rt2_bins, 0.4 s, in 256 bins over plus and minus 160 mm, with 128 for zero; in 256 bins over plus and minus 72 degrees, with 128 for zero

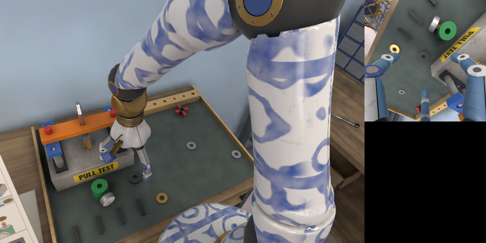R 410 109 895, -1 0 -100, 98 18 0, 115, tips 0 -66 147, 57 32 147, -56 32 147. Base. Camera 42 229 1453, 56 -40 -73, -47 -88 11

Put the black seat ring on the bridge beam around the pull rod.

0 126 126 110 128 128 128 103 128 136 128 119 123 128 137 122 128 128 128 128
